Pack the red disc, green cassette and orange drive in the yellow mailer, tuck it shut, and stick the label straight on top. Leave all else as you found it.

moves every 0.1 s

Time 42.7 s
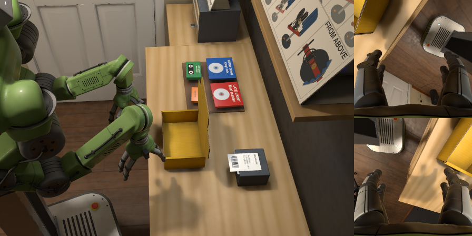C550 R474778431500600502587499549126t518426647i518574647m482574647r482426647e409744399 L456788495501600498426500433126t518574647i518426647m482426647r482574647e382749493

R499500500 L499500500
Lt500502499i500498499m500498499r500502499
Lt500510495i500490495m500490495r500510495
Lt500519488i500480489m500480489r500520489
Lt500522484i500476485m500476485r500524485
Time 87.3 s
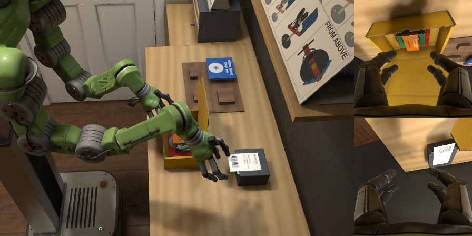C550 R535754412557582489519500598070t518457647i518542647m482542647r482458647e437743428 L493774480555584494512500599070t518543646i518457647m482457646r482543647e409769518

B476484499
B490494500
hold
hold
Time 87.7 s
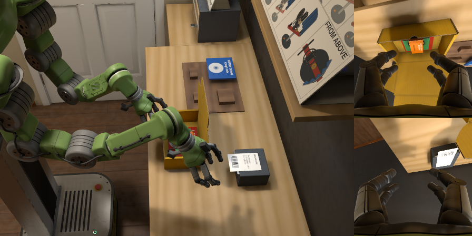C550 R532755410556582489519500598070t518457647i518542647m482542647r482458647e431743424 L490775478554584494512500599070t518543646i518457647m482457646r482543647e403769514

hold
hold
hold
hold
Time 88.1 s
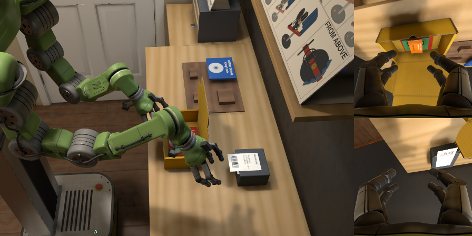C550 R532755410557582489519500598070t518457647i518542647m482542647r482458647e431743424 L489774477554584494512500599070t518543646i518457647m482457646r482543647e403769514

hold
hold
hold
R499499502499496500500t500503500i500497500m500497500r500503500 L501500508501504501500t500497500i500503500m500504500r500497500
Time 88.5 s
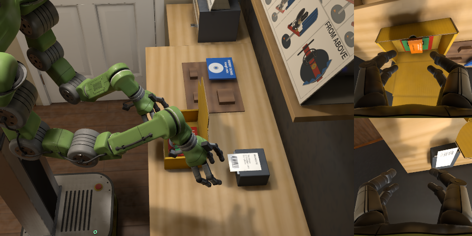C550 R533755410556582489518500598070t518457647i518542647m482542647r482458647e431743424 L490775478554584493513500599070t518543646i518457647m482457646r482543647e404769514

R497499502499492501500t500509500i500491500m500491500r500509500 L503499516502509501500t500491500i500509500m500509500r500491500
R497500505498486502500t500512500i500488500m500488500r500512500 L507499529503516502500t500488500i500512500m500512500r500488500
R499501507497481503500t500512500i500488500m500488500r500512500 L511500540504523504500t500488500i500512500m500512500r500488500
R500501509497478504500t500512500i500488500m500488500r500512500 L514501547504526505500t500488500i500512500m500512500r500488500
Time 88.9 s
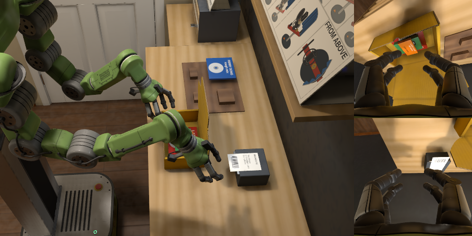C550 R532756412555584500495504600044t518470647i518530647m482530647r482470647e432742422 L494775491547587484540496592044t518529647i518470647m482470646r482530647e406768518

R500502509497476504500 L516501548504527505500t500489500i500512500m500512500r500488500
R500502509496476504500t500508498i500489497m500489497r500511497 L516502547505527505500t500497499i500505499m500505499r500494499
R499502508496476504500t500502500i500498500m500498500r500502500 L516503546505527504500t500499500i500502500m500501500r500498500
R499501508497476504500t500503499i500497499m500497499r500503499 L518502545505527504500t500499500i500501500m500501500r500499500
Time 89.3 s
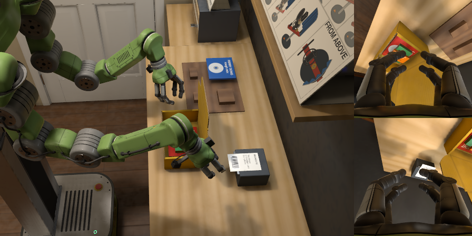C550 R533757416547587513460508591027t518478646i518521646m482521646r482479646e435738420 L502777511531591473573495568030t518523646i518477646m482477646r482522647e415763526

R499501508497476504500t500511496i500485495m500485495r500515495 L521501545506527504500t500495499i500507498m500506499r500493498
R500501509496476504500t500501501i500499501m500499501r500501501 L524498543506528504500t500499500i500502500m500501500r500498500
R500502508496477504500t500503499i500495499m500495499r500505499 L527495539505528504500t500499500i500503500m500502500r500497500
R500502508497477504500t500495502i500507503m500507503r500493503 L531489533505527504500t500495499i500507498m500507498r500493498
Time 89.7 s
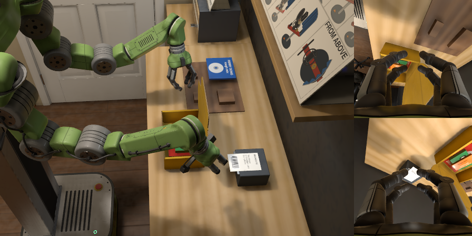C550 R533758420534591523430508571016t518483645i518515645m482515645r482485645e440732419 L513776528513595470594497533023t518520646i518481646m482480646r482519646e432749534

R499502508497476504500 L532481525506525504500t500499500i500501500m500501500r500498500
R499501509497476504500 L530474509505520503500t500501501i500497501m500498501r500503501
R499501509496476503500 L526472495503514501500
R499501509496476503500 L517476486502507500500m500498501
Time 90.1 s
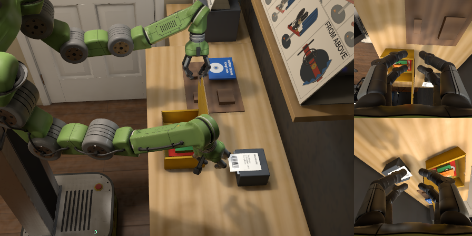C550 R533760424520594528409507541024t518480646i518520647m482520647r482480647e446725418 L525766531501596473600501507023t518520647i518480646m482480646r482519647e450728537

R499501509496476504500 L509482482i500499500
R499501509497477504500 L503490486501500499500
R499501509497477504500e518484504 L500496493
R498502512497480503500e517491506
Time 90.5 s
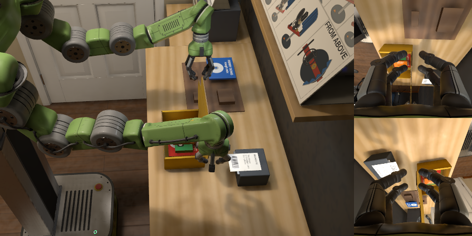C550 R532761428504596528400502507024t518480646i518520647m482520647r482480647e454717420 L527762526501597474600501506024t518520647i518480646m482480647r482520647e452724535

R499502514497484502500e514497508 Le502499500
R498502512498490501500e510501507 Le502498500
R498502509e505503505 Le502498500
R498501505500499500500e503502503 Le502497500
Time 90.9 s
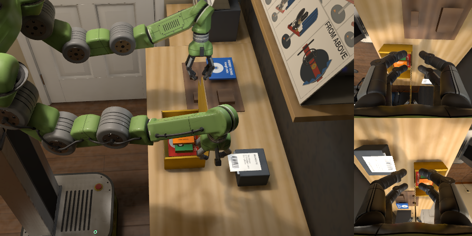C550 R532762433499597526400500495024t518480646i518520647m482520647r482480647e457716422 L527762527501597474600500506024t518520647i518480646m482480647r482520647e452724534

Re502500501
hold
hold
hold
L498499500
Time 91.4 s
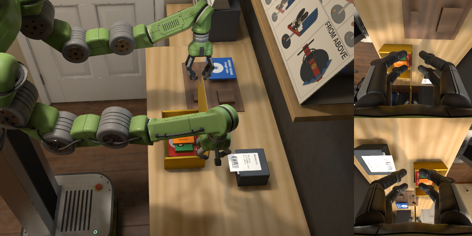C550 R532762433499597526400500494024t518480646i518520647m482520647r482480647e457716423 L527762526501597474600500506024t518520647i518480646m482480647r482520647e452723534

R498501503i500498500m500498500r500502500 L498501497t500499500i500501500m500502500r500498500
R497505509t500504499i500493498m500493498r500507498 L498505491t500495498i500506498m500507498r500493498
R497510516t500501500i500498500m500498500r500502500 L499511484t500498500i500502500m500502500r500498500
R497515522t500502500i500497499m500497499r500503499 L500515479t500498499i500503499m500503499r500497499
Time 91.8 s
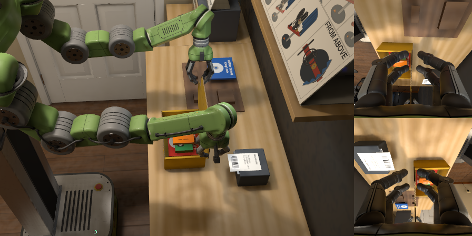C550 R532766438499597526400500494018t518482646i518516646m482516646r482484646e457719424 L527766521501597474600501506018t518517646i518483646m482484646r482516646e452725533

R496516523t500506498i500492497m500492497r500508497 L500516479t500495499i500507498m500507498r500493498
R496513519t500500501i500499500m500499500r500501500 L500512482t500501501i500500501m500499501r500501501
R497507512t500499501i500503502m500503502r500497502 L499507488t500502501
L498502495i500496502
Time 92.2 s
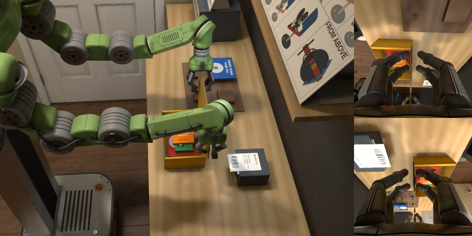C550 R531771445498597526400500494016t518483646i518515646m482515646r482485646e456723428 L528771515501597474600501506017t518517646i518484646m482484647r482516647e452730529

R498499501
Lm500499500r500501500
Rt500505500i500494500m500494500r500506500 Lt500495500i500505500m500506500r500494500
Lm500506500r500494500
